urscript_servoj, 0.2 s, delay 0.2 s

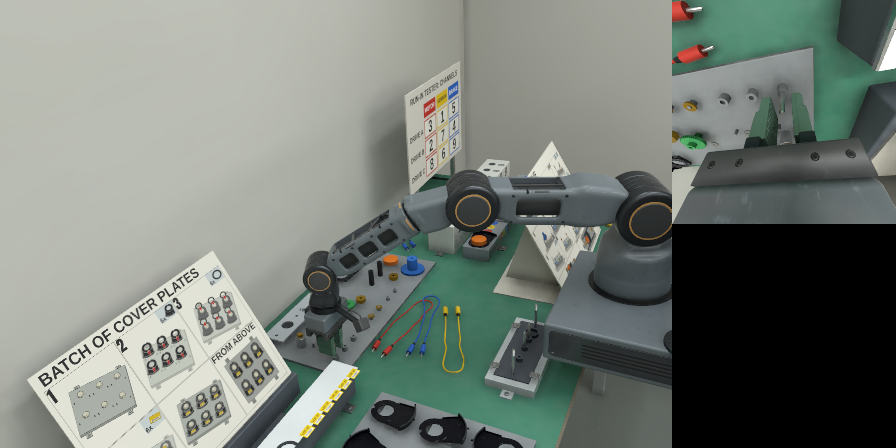R joints -26 77 44 0 59 26, 616 273 48, 0 0 -100, -1 100 0, 21. Torso joints 580. Base. Camera -39 1154 878, 51 -74 -44, -85 -52 -11
servoj([-0.4563, 1.3414, 0.7751, -0.0018, 1.0226, 0.4487])
rq_move(199)
set_torso([0.580])
set_base([0.000, 0.000, 0.0000])

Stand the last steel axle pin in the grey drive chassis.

rq_move(255)
set_base([0.000, 0.000, -0.0004])
